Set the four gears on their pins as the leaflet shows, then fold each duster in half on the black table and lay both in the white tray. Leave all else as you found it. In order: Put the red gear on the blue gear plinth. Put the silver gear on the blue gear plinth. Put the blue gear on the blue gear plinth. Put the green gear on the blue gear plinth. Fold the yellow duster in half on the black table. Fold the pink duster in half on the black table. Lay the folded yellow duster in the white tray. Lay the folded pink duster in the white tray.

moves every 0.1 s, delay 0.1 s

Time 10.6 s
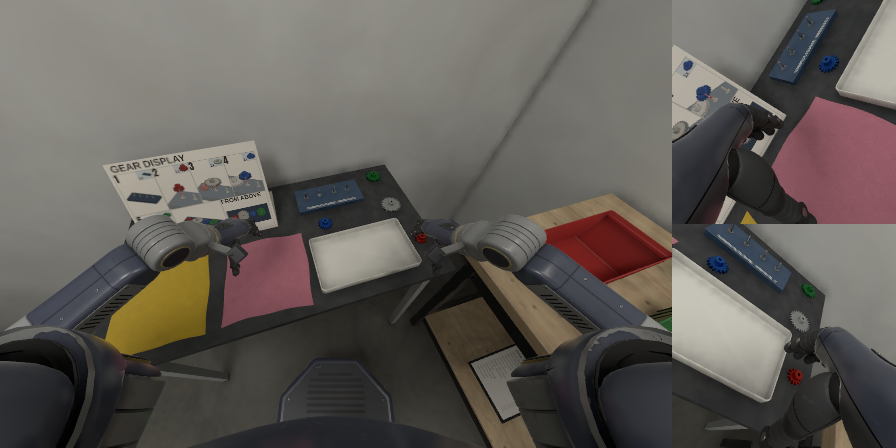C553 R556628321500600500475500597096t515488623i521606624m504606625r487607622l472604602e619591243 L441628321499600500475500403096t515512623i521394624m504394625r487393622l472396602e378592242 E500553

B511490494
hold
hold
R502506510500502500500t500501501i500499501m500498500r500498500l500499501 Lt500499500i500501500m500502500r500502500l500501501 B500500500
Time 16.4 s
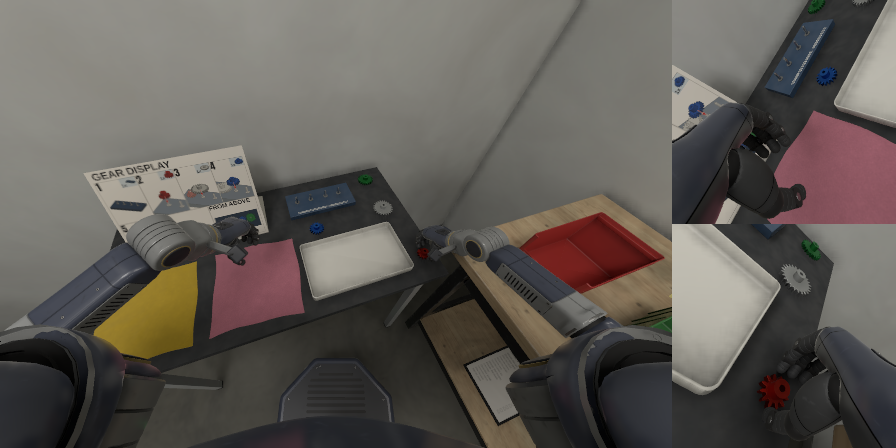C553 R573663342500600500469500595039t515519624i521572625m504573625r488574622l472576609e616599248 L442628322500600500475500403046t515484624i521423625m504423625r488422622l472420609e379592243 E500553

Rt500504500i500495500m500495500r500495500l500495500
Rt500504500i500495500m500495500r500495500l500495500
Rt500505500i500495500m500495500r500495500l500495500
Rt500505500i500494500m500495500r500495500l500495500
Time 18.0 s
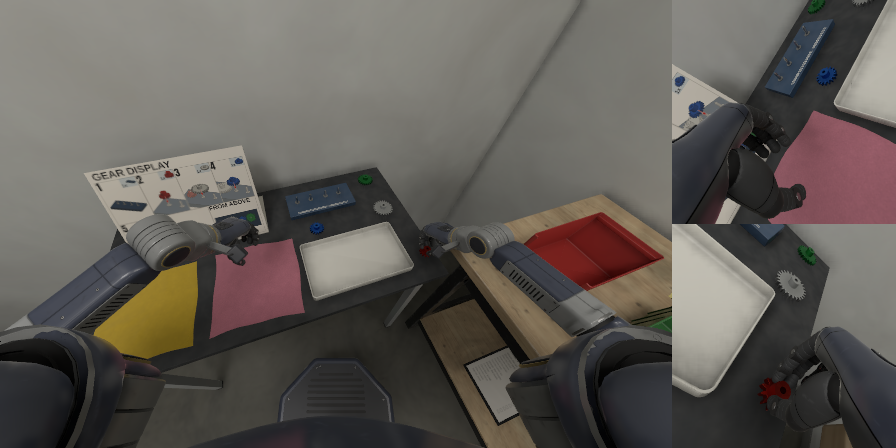C553 R573654342500600500469500595014t515531624i521559626m504561625r488553622l473556609e617596249 L442628322500600500475500403046t515484624i521423625m504423625r488422622l472420609e379592243 E500553

R493455490500502500500t501512497m501495498e509483499
R486459480500502500500t501513496e508485495
R479465471500502500500t501515496i499491497
R476470467500502500500t502515495i499490496
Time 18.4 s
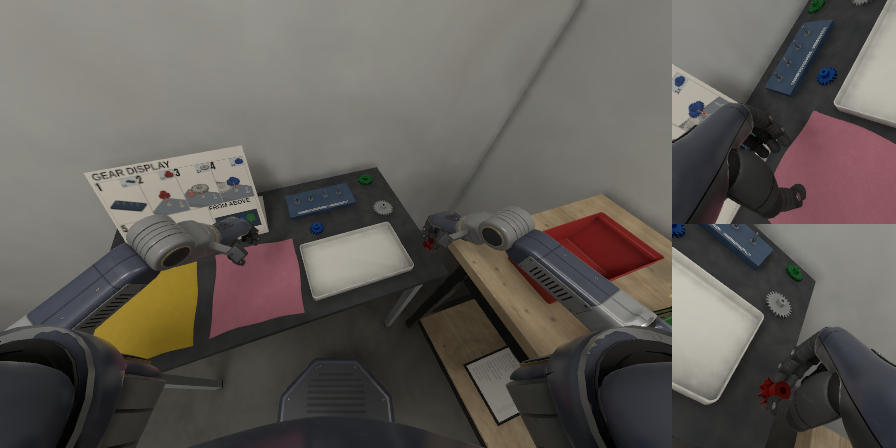C553 R567637334501600501472499596014t515531624i521558626m504561625r488553622l473556609e620591246 L442628322500600500475500403046t515484624i521423625m504423625r488422622l472420609e379592243 E500553

R476473467499502500500
R478476471499502500500
R482481477m500494498
R490490487
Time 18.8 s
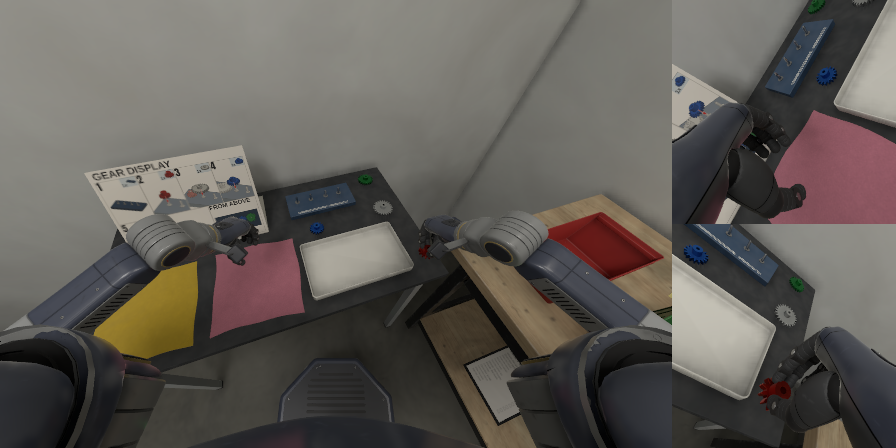C553 R557626322501600501475500597014t515531624i521558626m504561625r488553622l473556609e621589244 L442628322500600500475500403046t515484624i521423625m504423625r488422622l472420609e379592244 E500553

R497497496
R500499499500500501500
hold
hold
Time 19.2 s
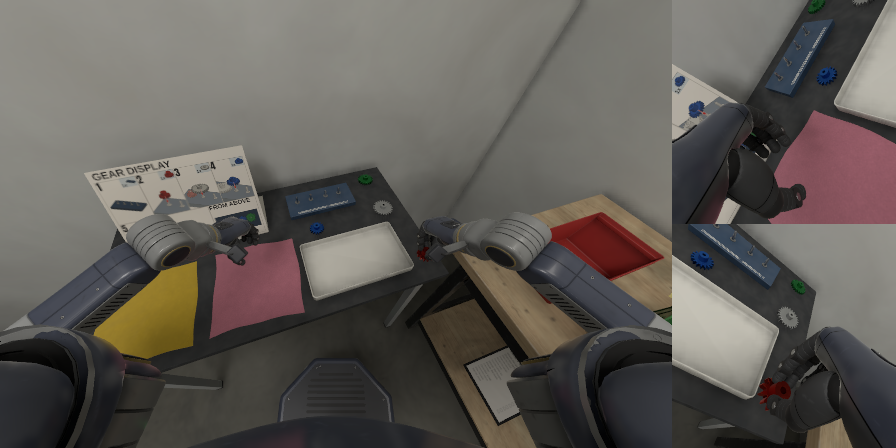C553 R557625321500600500475500597013t516531624i521558626m504560626r488553622l473556609e621589244 L442628322500600500475500403046t515484624i521423625m504423625r488422622l472420609e379592243 E500553

hold
hold
R499500499
hold
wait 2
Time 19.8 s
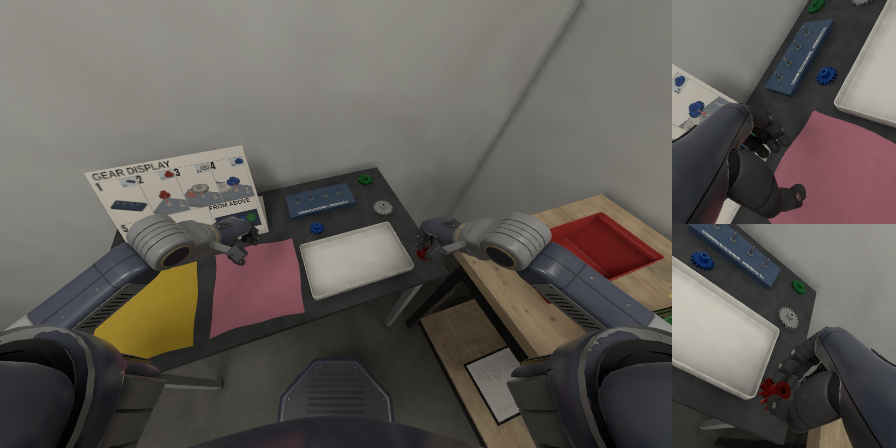C553 R556625321500600500475500597013t516531624i521558626m504560626r488553622l473556609e621590244 L442628322500600500475500403046t515484624i521423625m504423625r488422622l472420609e379592243 E500553

B503498504
Rt500514496m500494497 B511491517
B522482534
B532474549
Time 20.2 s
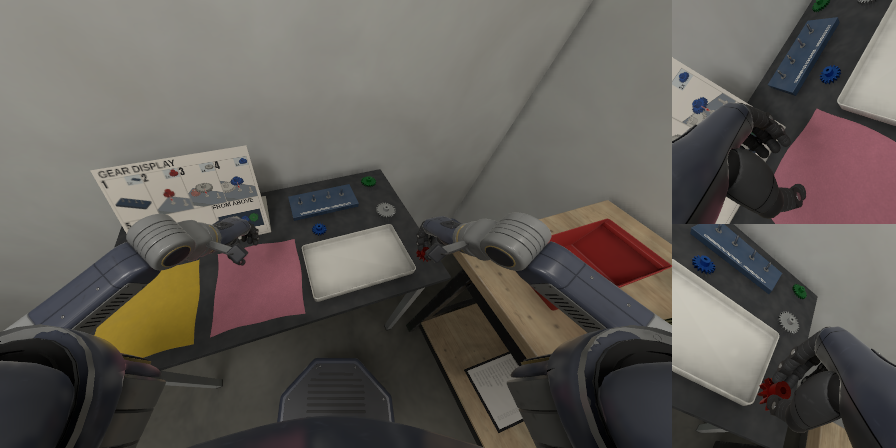C553 R557625322500600501475499597013t515531624i521558626m503560625r488553622l473556609e623590246 L442627323500600500475500403046t515484624i521423625m504423625r488422622l472420609e380592246 E500553

B538469559
B541467563
B540468561
B535473553
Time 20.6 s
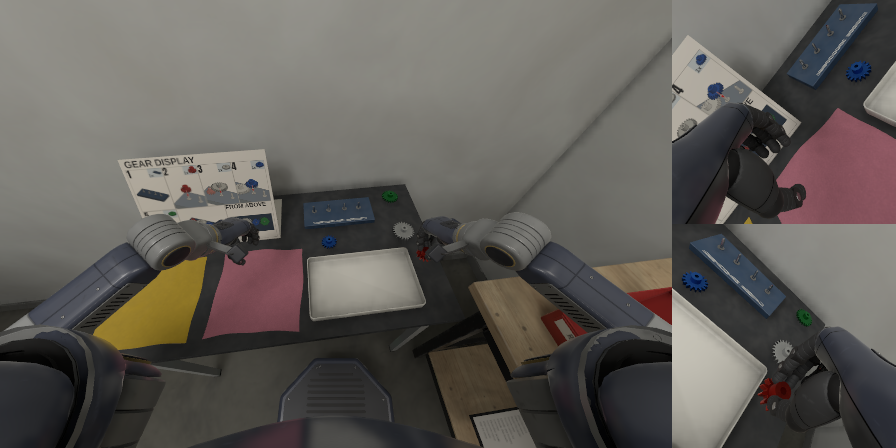C553 R556626321500600500475500597014t515530624i521558625m503560625r488553622l473556609e620590244 L441628322499600500475500403046t515484624i521423625m504423625r488422622l472420609e378592243 E500553

B526480541
B515488524
R497498495
hold
